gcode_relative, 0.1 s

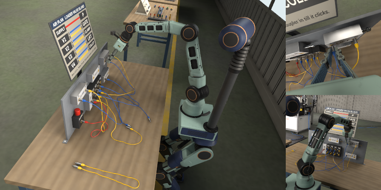R 627 -159 247, 48 -2 -87, -2 -100 1, 12. Base. Camera 274 1144 955, 6 -81 -59, -98 -15 11

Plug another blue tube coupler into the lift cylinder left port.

G91 G1 X4.2 Y0.4 Z0.1 A0.0 B0.0 C0.0 S0.0
